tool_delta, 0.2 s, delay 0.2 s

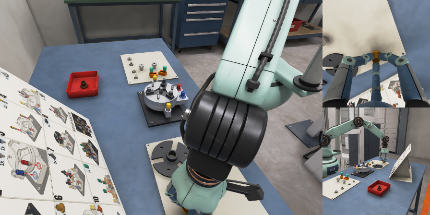R 79 407 137, 0 100 0, -68 0 -73, 15, tips 0 -16 146, 13 8 146, -13 7 146. Base. Camera 453, 3 68 73, 100 -4 0

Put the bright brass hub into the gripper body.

R431449464500500500486t500512494i486491491m513494493 B500500500
